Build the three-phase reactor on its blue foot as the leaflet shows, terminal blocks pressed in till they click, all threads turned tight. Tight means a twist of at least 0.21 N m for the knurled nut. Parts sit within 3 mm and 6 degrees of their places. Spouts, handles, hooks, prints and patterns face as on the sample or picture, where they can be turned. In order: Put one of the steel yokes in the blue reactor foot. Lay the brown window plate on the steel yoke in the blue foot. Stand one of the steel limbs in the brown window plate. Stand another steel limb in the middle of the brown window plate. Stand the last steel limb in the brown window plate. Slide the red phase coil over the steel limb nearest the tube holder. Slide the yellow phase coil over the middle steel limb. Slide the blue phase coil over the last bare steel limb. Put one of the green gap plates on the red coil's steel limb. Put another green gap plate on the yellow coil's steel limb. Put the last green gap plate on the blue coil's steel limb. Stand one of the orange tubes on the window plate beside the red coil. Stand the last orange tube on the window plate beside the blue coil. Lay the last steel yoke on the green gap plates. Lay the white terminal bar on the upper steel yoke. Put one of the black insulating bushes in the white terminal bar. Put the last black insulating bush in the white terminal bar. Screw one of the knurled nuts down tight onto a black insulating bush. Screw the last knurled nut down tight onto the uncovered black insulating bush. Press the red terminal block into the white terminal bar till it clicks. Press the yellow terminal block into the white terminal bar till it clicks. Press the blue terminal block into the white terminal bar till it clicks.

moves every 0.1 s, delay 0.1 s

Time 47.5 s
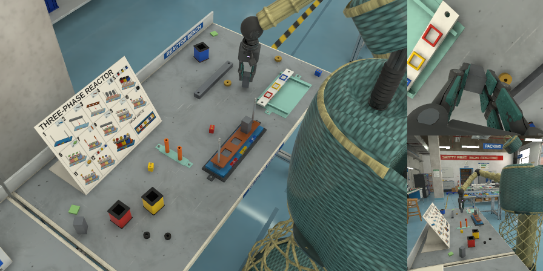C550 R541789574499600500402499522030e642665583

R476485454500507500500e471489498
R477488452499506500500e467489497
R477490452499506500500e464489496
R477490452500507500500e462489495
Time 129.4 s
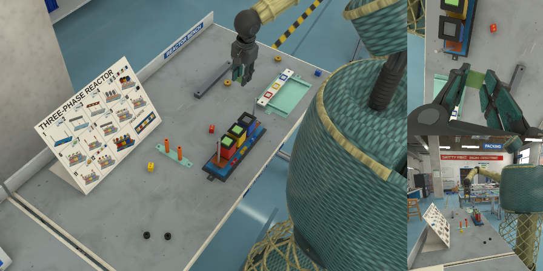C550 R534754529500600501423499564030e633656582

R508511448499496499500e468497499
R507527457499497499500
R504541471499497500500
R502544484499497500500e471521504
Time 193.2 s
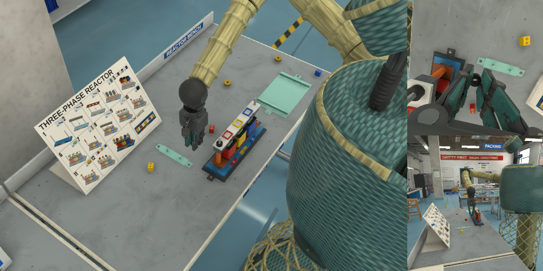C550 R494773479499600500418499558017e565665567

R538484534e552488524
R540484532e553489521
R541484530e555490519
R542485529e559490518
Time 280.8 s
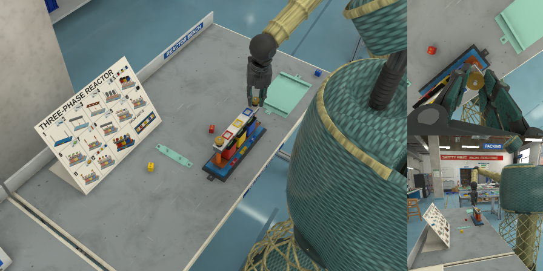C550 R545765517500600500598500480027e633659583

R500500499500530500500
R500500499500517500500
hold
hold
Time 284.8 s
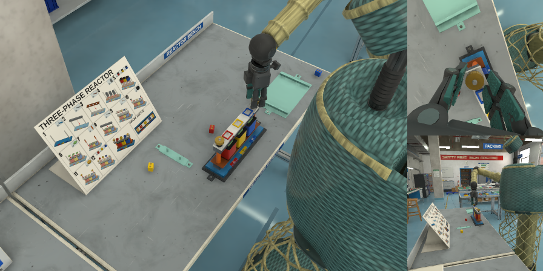C550 R545765516500600500534500406041e633660583

hold
hold
R499500499500500500476
hold
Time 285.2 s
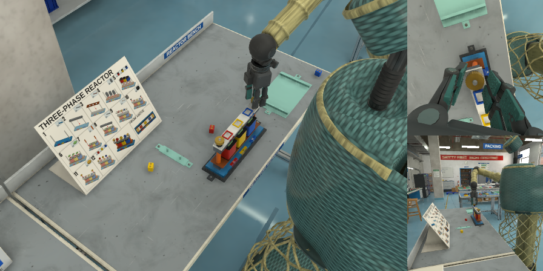C550 R545765516500600500538500408040e633659583

hold
hold
R500499499500503500500
R500499499500518500500e502503501
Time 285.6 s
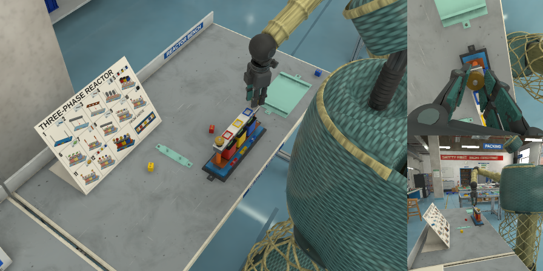C550 R545765517500600500537500407027e633659583

R500499499500534500500
R500499499500545500500e500500500
R500499499500550500500
R500499499500551500500e501501500
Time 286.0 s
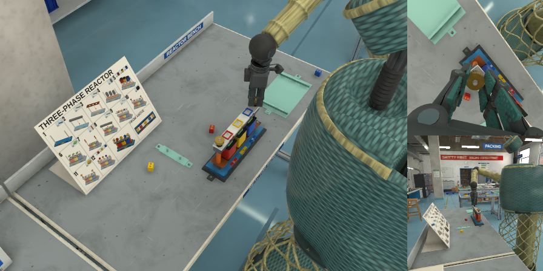C550 R545765517500600500476500403027e633660583

R500499499500550500500
R500499499500550500500e499500499
R500499499500550500500e499501499
R500499499500550500500
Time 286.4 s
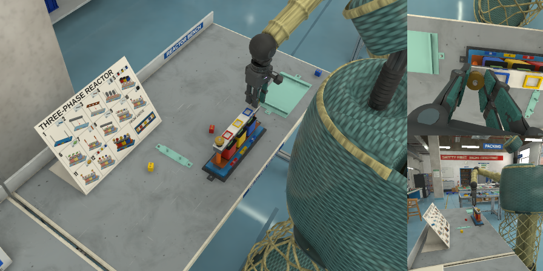C550 R545765517500600500416500445027e633660583

R500499498500550500500e498500499
R500500498500550500500e499502500
R500500498500550500500
R500500498500550500500e499501500
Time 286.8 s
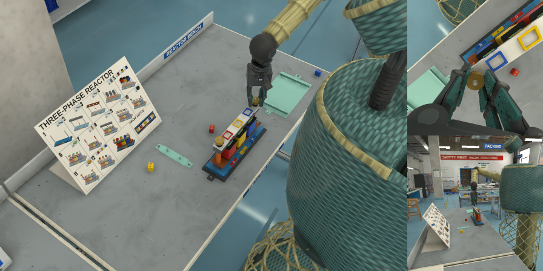C550 R545765517499600500401499517027e633659583

R499500499500551500500
R499500499500551500500e500501501
R499500499500545500500
R499499499500537500500e501502501
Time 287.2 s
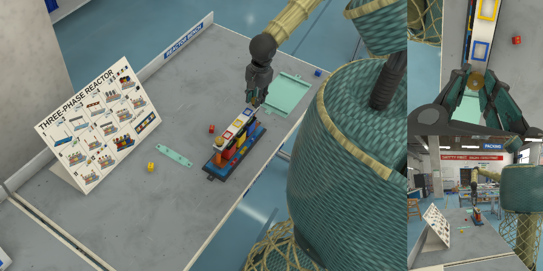C550 R545766517500600501438499578027e633659583

R499499499500529500500
R499499499500524500500
R499499499500522500500
R499499499500521500500e501503501
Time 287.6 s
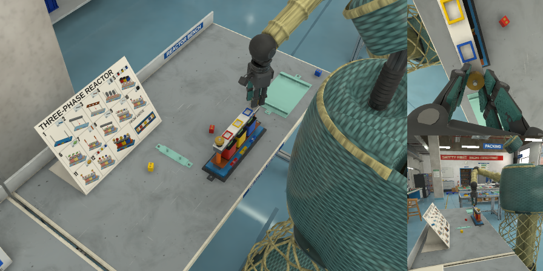C550 R545766517500600501472499596027e632659583

R499499499500521500500
R499499499500521501500
R499499499500520501500
R499499499500520500500
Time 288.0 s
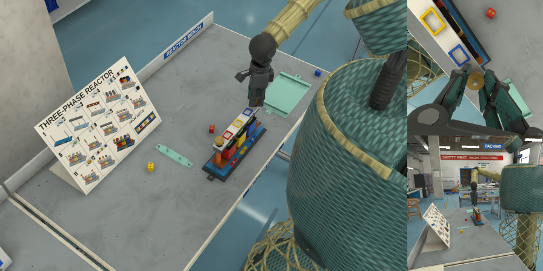C550 R545766517500600500502500600027e633659583

R499499499500516500500
R499499499500510500500
R499499499500508500500
R500500499500499500500
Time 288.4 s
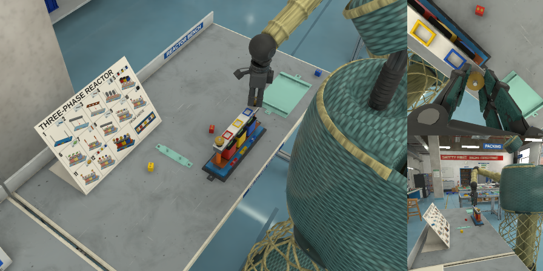C550 R545766517500600500520500598027e632659583

hold
hold
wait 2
R500500499500499500517
hold
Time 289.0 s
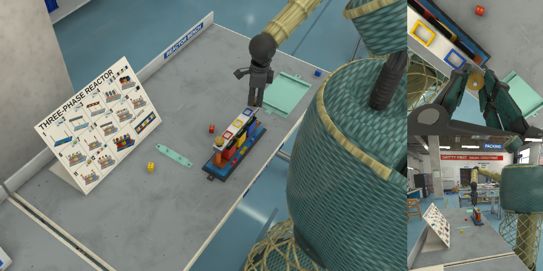C550 R545766517500600500517500598026e632659583

hold
hold
R499498500500499500500
R499490500500498500500
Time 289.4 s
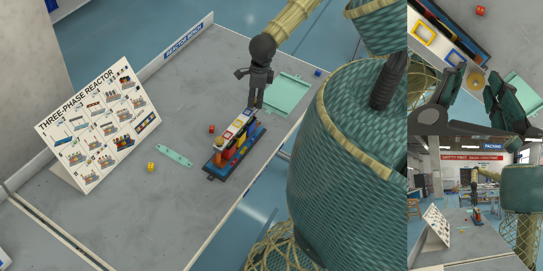C550 R545766516500600500517500599044e632658583

R498483500500496500500
R491483499500491500500e498493498
R483488499500485500500e487495498
R478495499500482500500e479496498
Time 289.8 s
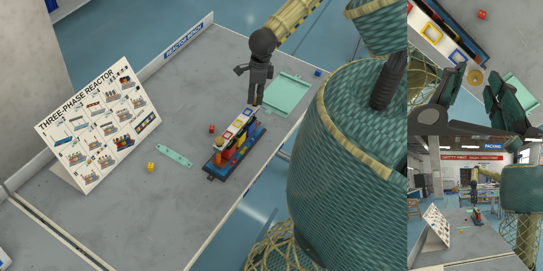C550 R542759516500600500506500600044e631655582

R475500499500482500500e475498499
R475504499500482500500e474500499
R476505498500482500500e474502499
R476506498500482500500
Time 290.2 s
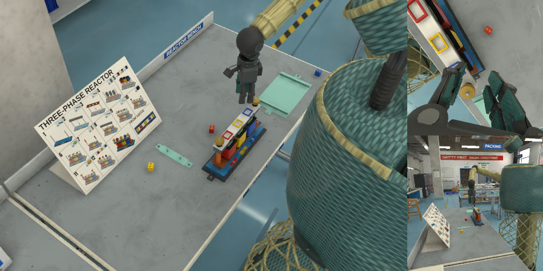C550 R532760516500600500479500598044e620655581

R476507499500482501500
R477508499500482501500
R477509499500482500500e477507499
R478510499500482500500e477510499
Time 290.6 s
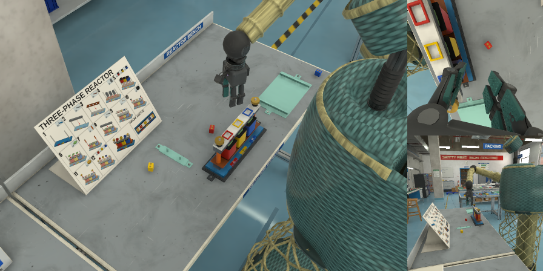C550 R522763515500600500453500588044e609657580

R479513499500482501500
R481515499500482501500
R483517499500482500500
R486519499500482500500e483513500
